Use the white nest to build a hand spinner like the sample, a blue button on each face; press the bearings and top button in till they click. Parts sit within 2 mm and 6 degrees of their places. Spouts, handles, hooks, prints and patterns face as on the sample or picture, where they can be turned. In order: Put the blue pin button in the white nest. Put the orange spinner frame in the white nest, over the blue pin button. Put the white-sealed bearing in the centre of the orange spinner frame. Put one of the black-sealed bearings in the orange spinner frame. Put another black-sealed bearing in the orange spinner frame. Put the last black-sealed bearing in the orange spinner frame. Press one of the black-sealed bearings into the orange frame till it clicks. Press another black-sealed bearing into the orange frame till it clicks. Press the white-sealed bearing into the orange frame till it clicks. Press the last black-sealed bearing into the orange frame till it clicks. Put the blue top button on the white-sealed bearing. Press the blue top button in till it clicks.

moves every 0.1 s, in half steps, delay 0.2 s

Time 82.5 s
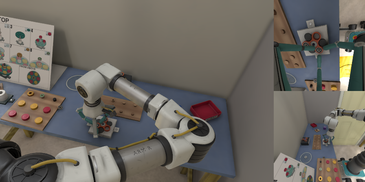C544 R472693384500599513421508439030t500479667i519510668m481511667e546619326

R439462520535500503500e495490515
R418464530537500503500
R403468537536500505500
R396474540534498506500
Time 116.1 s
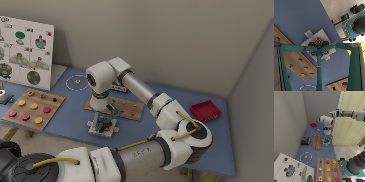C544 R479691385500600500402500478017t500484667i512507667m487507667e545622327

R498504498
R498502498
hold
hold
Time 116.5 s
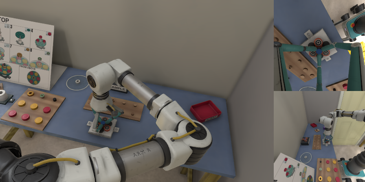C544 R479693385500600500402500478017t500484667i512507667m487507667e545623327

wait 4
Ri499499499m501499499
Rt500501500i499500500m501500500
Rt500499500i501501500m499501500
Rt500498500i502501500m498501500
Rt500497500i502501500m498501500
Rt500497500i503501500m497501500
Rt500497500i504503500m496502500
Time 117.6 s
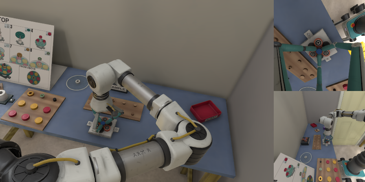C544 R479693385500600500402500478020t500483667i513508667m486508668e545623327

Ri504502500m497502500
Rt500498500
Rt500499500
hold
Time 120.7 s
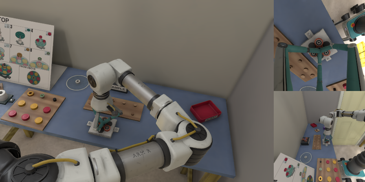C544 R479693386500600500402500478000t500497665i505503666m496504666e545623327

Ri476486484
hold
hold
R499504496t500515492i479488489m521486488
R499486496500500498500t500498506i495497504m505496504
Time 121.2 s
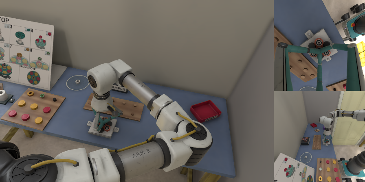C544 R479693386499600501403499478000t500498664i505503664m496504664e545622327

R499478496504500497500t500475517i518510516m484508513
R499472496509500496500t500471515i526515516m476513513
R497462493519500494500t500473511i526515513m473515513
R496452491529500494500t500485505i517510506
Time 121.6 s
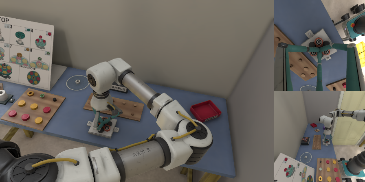C544 R479691386500600501403500478012t500487674i510506674m490506674e545622327

R495432485539500493500t500494503i505503502
R494422479541500492500i500501500m499501500
R494424479541500492500i499499499
R493438483539500491500i499499500
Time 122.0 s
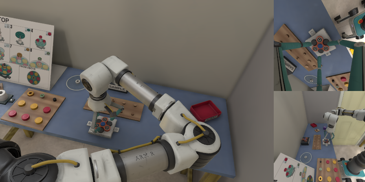C544 R479683385504598519403508478061t500463683i533519684m468518684e548618322

R494464491535500491500
R496490501529500494500
R498502502520500496500
hold
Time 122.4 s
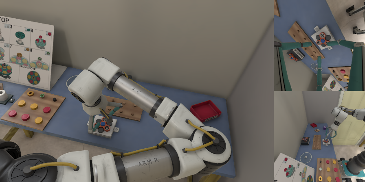C544 R479673385509590542403518482060t500463684i532518684m469518683e551614315

R498500500
hold
hold
hold
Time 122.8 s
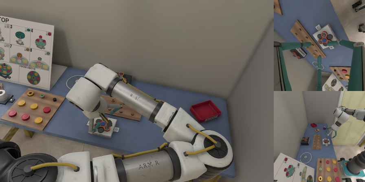C544 R479673385509588546404520482060t500463684i532518684m469518683e551615313

hold
hold
hold
hold
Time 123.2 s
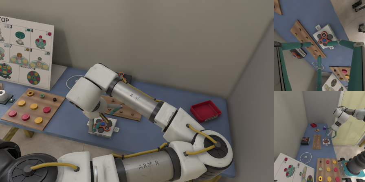C544 R479673385509588546404520482060t500463684i532518684m469518683e551615313

hold
hold
hold
hold
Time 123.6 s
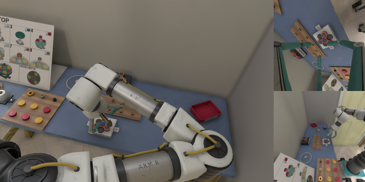C544 R479673385509588546404520482060t500463684i532518684m469518683e551615313

done
